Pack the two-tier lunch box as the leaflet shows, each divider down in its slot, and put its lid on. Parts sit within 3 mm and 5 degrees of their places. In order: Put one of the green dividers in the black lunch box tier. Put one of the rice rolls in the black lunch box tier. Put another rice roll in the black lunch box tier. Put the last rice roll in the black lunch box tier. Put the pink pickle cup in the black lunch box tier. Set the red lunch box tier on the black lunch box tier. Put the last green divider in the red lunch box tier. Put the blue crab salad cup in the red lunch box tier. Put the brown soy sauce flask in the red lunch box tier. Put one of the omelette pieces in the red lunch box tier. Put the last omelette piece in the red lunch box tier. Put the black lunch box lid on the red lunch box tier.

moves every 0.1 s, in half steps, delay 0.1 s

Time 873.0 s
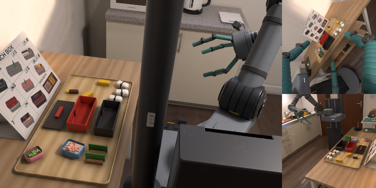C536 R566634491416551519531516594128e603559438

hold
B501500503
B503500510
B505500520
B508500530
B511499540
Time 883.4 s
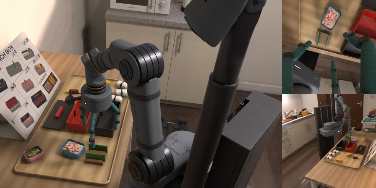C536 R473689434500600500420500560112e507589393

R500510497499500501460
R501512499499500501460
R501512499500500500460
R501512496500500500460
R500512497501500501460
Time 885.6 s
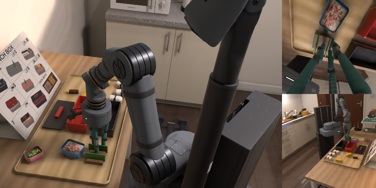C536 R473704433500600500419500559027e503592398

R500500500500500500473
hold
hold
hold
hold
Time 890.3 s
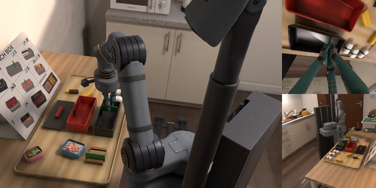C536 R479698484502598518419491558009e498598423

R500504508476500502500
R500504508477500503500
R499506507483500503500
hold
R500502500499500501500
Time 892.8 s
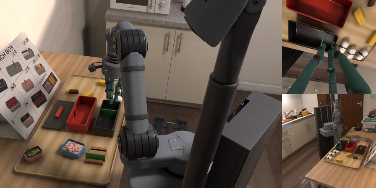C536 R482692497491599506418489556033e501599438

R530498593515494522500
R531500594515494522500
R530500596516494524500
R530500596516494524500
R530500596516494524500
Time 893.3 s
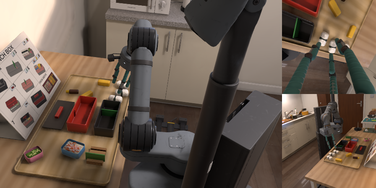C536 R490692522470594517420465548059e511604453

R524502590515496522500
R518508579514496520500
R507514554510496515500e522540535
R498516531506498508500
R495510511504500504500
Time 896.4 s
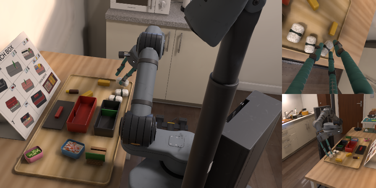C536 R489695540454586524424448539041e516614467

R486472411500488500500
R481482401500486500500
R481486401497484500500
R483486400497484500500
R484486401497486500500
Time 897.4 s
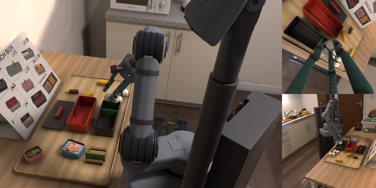C536 R479684486449585512417447518041e513594424

R484490404497484497500
R486504414497486500500
R489518428497488500500
R494528458497492500500
R498528484
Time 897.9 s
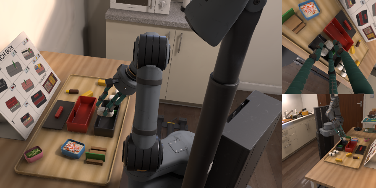C536 R476686466448585506415448509041e514591412

R499518496499498499500
hold
hold
hold
R501500501
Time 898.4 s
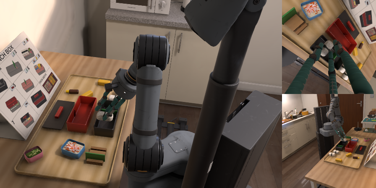C536 R476688465449586505415448509041e514591412

hold
hold
R503516500
R504534501
R501548501
R500552500501500501500
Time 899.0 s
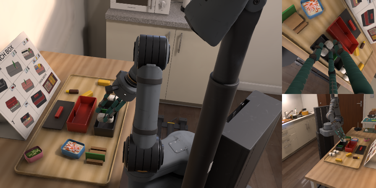C536 R476692465449586505415448509041e514592415

R501544499
R501528499500500500506
R500512500
R500504500
hold
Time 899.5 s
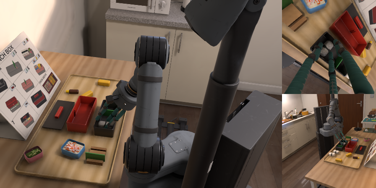C536 R476702466448585505415448509047e514596421

hold
hold
R500484500
R500470500501498499473
R501476504503492491500
R502488510501486484500
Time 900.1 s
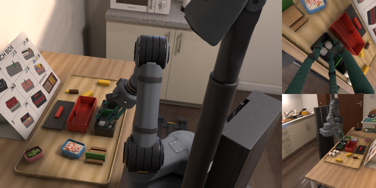C536 R477698465449586505414449507044e513594418

R502498516502480477500
R502502518505476474500
R503502517505474474500
R503502517504474473500
R503502517504474473500
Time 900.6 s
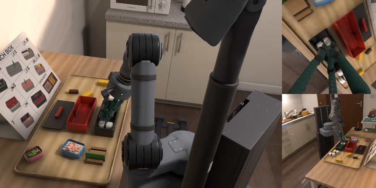C536 R477697469469595500406469487020e507594422

R502502516504474473500
R502502516505474474500
R503502517505476474500
R503506514505480477500
R502512510504484484500
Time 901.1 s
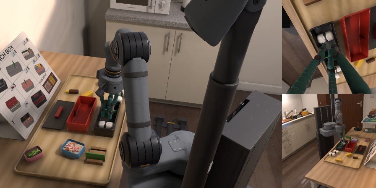C536 R478698474494600499407494464020e499596425

R501524504503492491500
R500534500
R498526490500500500500
R500510483
R500500480
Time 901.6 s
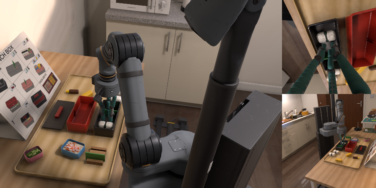C536 R478704474500600500409500459020e497598427

R498500479
R497500480
R497500483
R498500490
R500500497
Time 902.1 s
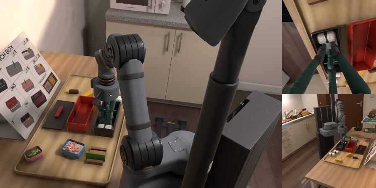C536 R478704469500600500409500459020e497597423

hold
hold
R500484500
R500466500
R500452500
R500450503499500501534
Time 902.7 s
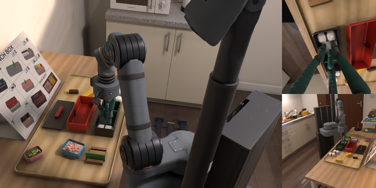C536 R478699468500600500409500459020e498595420

R505462518497504506500
R513480538496508510500
R521492562495512517500
R526498583493514521500
R529500594493516524500
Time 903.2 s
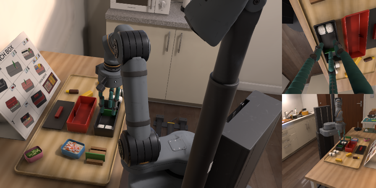C536 R481692478490599498407490465049e502595430

R529500597495518526500
R531500597495518526500
R531500597495518526500
R530500598496518524500
R530500596496518524500
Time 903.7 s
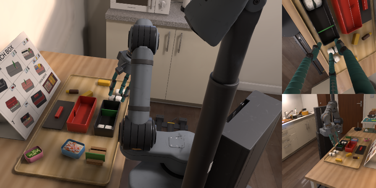C536 R489692505467594495408466482054e513602456

R527504590496516524500
R523508583495516523500
R508514558497512517500
R496518530499508510500
R492510509501504504500
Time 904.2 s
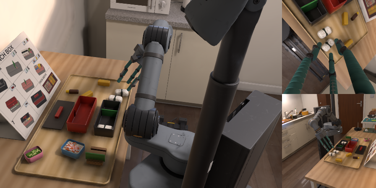C536 R495694526449586496414449495054e522612474

hold
R500500500
hold
R499502499500500500503
R494510500
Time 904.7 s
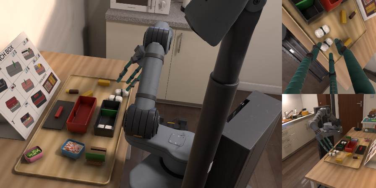C536 R494695526448586497415448496054e522612473

R490522499e494516503
R484530499500498500500e490520499
R482532499
R484526499
R489518500
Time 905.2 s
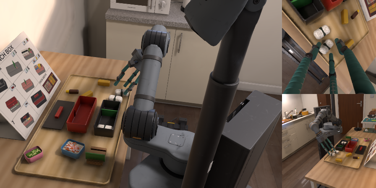C536 R490702526448585496415448495057e520616474

hold
R497502500
R500500500
R500500500500500500483
hold
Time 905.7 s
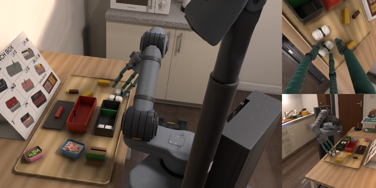C536 R489703526448586497415448495057e520617475

R500500500
hold
hold
hold
hold
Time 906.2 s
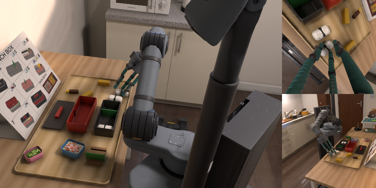C536 R489703526448586497415448495041e520617475

hold
R500482500
R500462497
R497440480500502500500
R492432459500506500500
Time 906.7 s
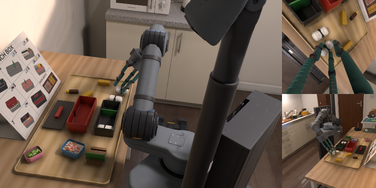C536 R489696524448586497415448495041e519612471

R483444431500508500500
R477466408500508500500
R474482397499508499500
R474490394499506499500
R474494394497506500500
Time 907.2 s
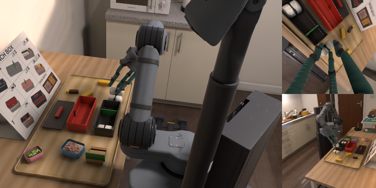C536 R484687504448586502414448501041e515601451

R476494396497508500500
R478498401499508499500
R480502411499506499500
R485512438
R491518466497502500500
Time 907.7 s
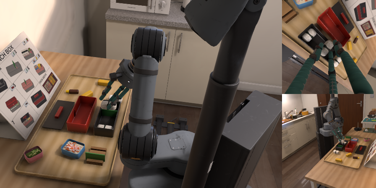C536 R478687477449586506415448507041e512591423

R498514487
hold
R500500500
hold
hold
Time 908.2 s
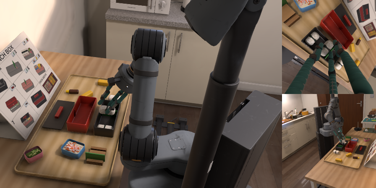C536 R477689475448586505415448508041e512592423

hold
R501516501
R503534503
R501548501
R503550500e506522523
R501542499
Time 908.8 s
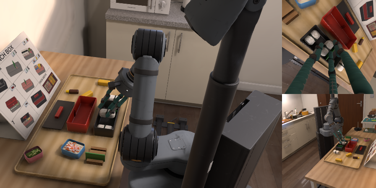C536 R477697476448585505415448508041e513595428

R501528499501500499507
R500514500
hold
hold
hold
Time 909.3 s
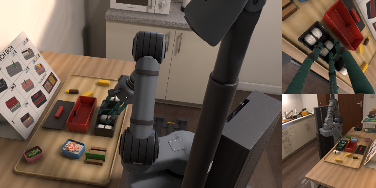C536 R478702475449586505415448508048e513597430

hold
R500484500
R500470500501500499486
R501474499506496491500
R500488494512492484500
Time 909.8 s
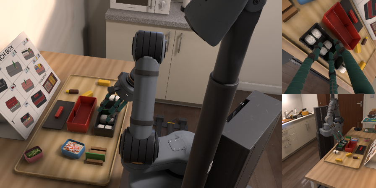C536 R478698475451587506413451506043e512594426

R498496493518488478500
R501498490519486474500
R503500491521486473500
R501500493521486473500
R501498493521486473500
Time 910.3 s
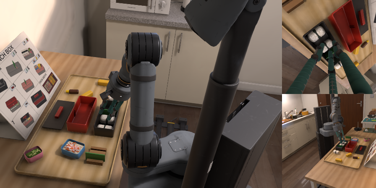C536 R478697473471594518405473488034e508591414

R501498493521486473500
R501498493522486471500
R498498493522486471500
R498498493521486473500
R500498492519486474500
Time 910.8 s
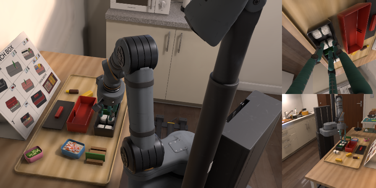C536 R478697471490594533404499473034e505589406

R501498493519486474500
R500498494519488477500
R500510497514494483500
R501522499510498490500
R500528503504498496500
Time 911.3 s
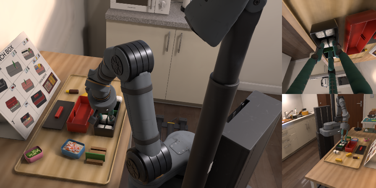C536 R477699470504588548409523465034e501592401

R501528504
R503518511
R503506517
R503500520
R502500518
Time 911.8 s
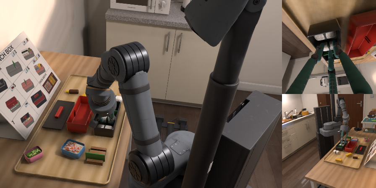C536 R478703472504588548409524465034e499594404

R500500511
hold
hold
R500482500
R500462500
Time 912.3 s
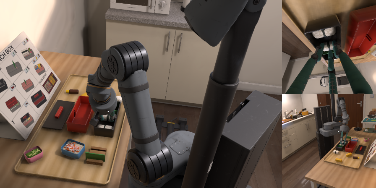C536 R478701474504588548409524465034e499594405

R501450499499502501500
R501450501497502503500
R503464511493504507500
R507482524490508513520
R511494538485514519500
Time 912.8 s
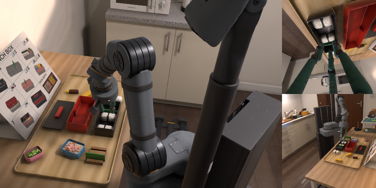C536 R479690476501590544407517467034e503589403

R514500546481516523500
R514502552479516527500
R515502553481516529500
R515502553481518529500
R515504553479518530500
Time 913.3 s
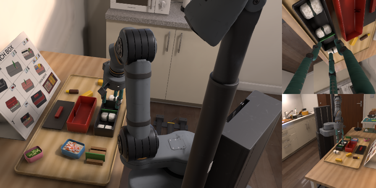C536 R482691488486595530402492480054e504589416

R515504553479516530500e518520579
R515502553481516529500
R514500552481516529500
R512502554481518529500
R509508551481516526500
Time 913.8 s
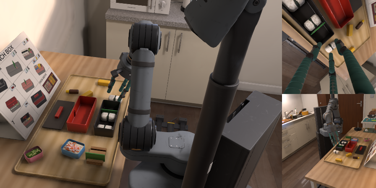C536 R487691504463592514408462502054e511595442

R506510542482514524500
R501514531488512519500
R496516518493508513500
R494510506
R499502501
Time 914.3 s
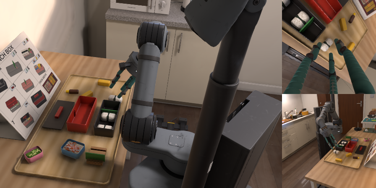C536 R487695512450586508415450514054e516600455

hold
hold
R493512502
R486522503
R483530503
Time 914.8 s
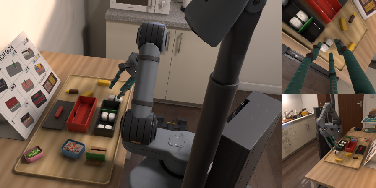C536 R485697512450586508415450514054e516601456

R483530503500498500500
R484526502
R489518503
hold
R499502501
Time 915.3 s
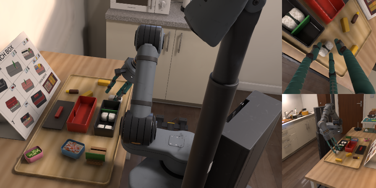C536 R482703513450586507415450513054e514604459

R500500500
R500500500500500500486
hold
hold
hold
hold
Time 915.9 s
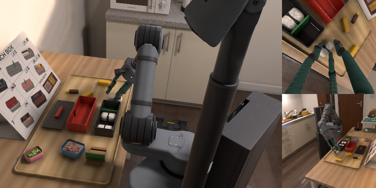C536 R482703513450586508415450513043e514604459

hold
hold
hold
R500486500
R500468497
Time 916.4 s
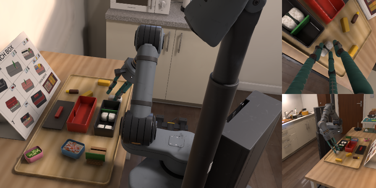C536 R482702513450586508415450513041e514604459

R500448489
R497438475
R492444448500498500500
R489458422500496500500
R487474410
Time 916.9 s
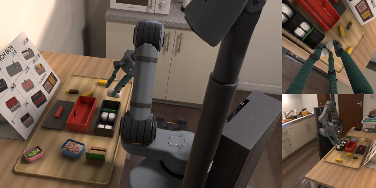C536 R481688502450586508414450512040e513595444

R486488405499496499500
R487494404
R487496404497496500500
R489500411497496500500
R489504422497496500500
